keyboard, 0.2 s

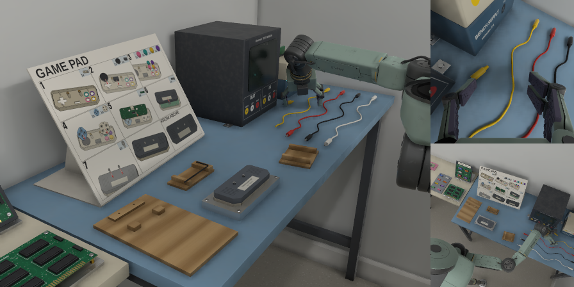R 282 464 1381, 20 78 60, 98 -16 -11, 92. Base. Camera 487, 0 41 91, 100 0 0

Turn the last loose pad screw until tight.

> r1 x1
